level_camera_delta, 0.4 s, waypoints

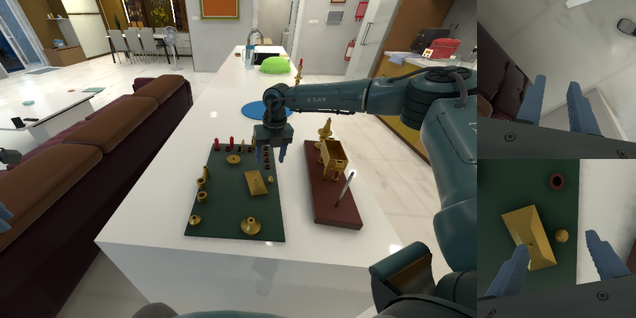R 104 387 492, 1 100 -1, 99 0 12, 67. L -522 365 243, -1 100 -1, 59 0 -80, 27. Base. Head -22 38. Camera 487, 0 62 79, 100 0 0

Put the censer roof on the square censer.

R452534497500492501500 L500500500500500500500 B500500500
